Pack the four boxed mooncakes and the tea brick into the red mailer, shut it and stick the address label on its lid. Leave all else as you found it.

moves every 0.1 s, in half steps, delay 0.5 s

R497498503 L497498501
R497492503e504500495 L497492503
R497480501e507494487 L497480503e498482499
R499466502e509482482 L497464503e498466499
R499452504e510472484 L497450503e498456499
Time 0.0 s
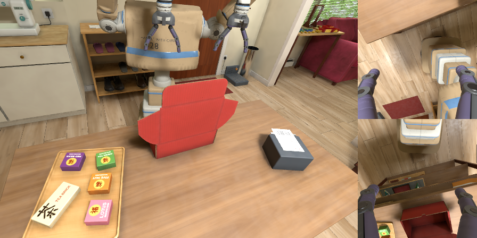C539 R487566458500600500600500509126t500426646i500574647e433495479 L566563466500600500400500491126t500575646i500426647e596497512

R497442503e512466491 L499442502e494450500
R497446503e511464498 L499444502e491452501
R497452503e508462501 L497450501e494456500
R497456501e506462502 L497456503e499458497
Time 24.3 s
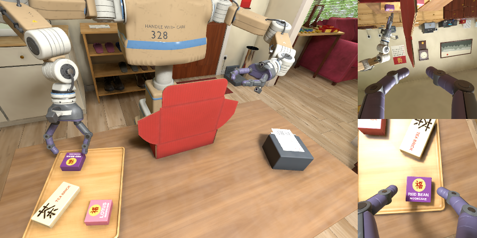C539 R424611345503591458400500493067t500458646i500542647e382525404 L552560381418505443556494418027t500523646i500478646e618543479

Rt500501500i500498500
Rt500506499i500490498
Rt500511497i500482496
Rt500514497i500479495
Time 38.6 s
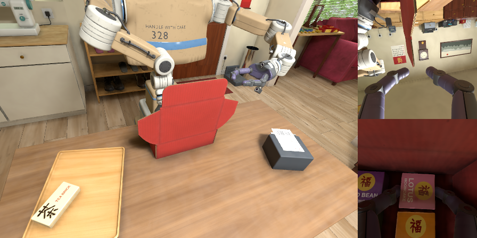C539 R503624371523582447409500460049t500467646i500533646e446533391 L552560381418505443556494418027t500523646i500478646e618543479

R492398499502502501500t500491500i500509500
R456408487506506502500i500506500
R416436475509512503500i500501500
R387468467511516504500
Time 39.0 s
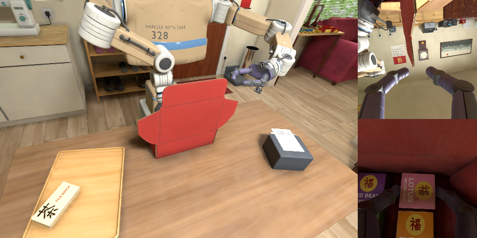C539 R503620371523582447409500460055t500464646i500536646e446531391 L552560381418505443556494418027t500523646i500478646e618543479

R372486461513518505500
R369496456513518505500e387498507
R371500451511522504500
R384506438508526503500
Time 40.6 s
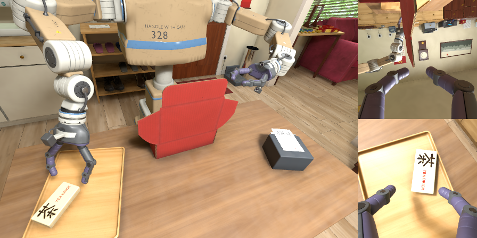C539 R432610320488588454403500524073t500455646i500544647e406526391 L552560381418505443556494418027t500523646i500478646e618543479

hold
hold
hold
R502498505
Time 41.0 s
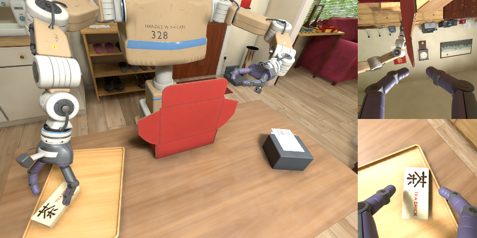C539 R426614311486587453404500528073t500455646i500544647e413531389 L552560381418505443556494418027t500523646i500478646e618543479

hold
R502498505
hold
hold
hold
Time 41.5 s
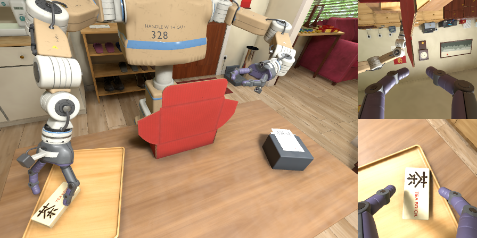C539 R427614311486587452404500528073t500455646i500544647e413531389 L552560381418505443556494418027t500523646i500478646e618543479

R501516504t500505500i500495500
R500536506
R499542504t500505500i500495500
R499536504t500505500i500495500
R498520506t500505500i500495500
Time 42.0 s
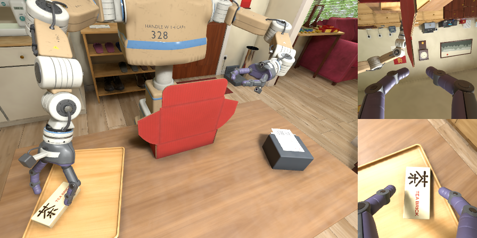C539 R427614311486587452404500528073t500455646i500544647e413531389 L552560381418505443556494418027t500523646i500478646e618543479

R501504504t500505500i500495500
Rt500505500i500495500
Rt500505500i500495500
Rt500501500i500499500
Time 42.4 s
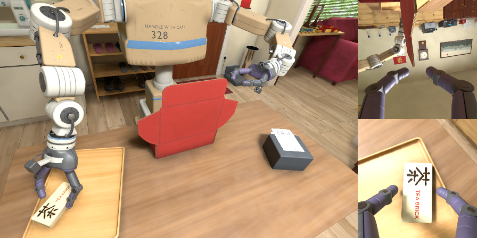C539 R427619311486587452404500528065t500459646i500541647e414535389 L552560381418505443556494418027t500523646i500478646e618543479

Rt500505499i500491499
Rt500510498i500484497
R499492504t500514497i500479495
R502474507
R505452515500498500500t500515497i500479495
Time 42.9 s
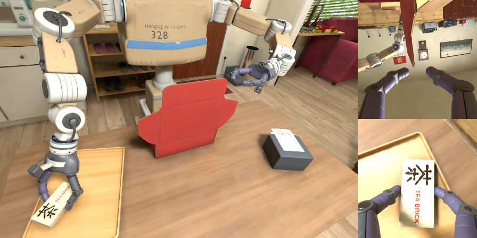C539 R427623311486587452404500528052t500466646i500535647e415537389 L552560381418505443556494418027t500523646i500478646e618543479

R513428530500494500500e471448503
R522416552500488500500e461438509
R535428580500476500500
R547450601500466500500
R553466610502462501500
R556472611502462501500
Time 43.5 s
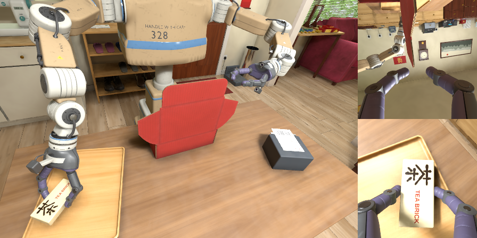C539 R428620312486587452404500528049t500467646i500533647e413534389 L552560381418505443556494418027t500523646i500478646e618543479

R566478608502464501500
R575482600502468501500
R588486588502472501500e546480484
R599492579503476499500e574478477
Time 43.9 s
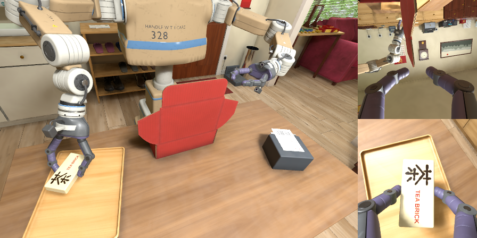C539 R435605327494586450401500512049t500467646i500533647e400523394 L552560381418505443556494418027t500523646i500478646e618543479

R608498567503482499500e598482475
R611502558502486501500
R615502557500486500500
R612500556500488500500
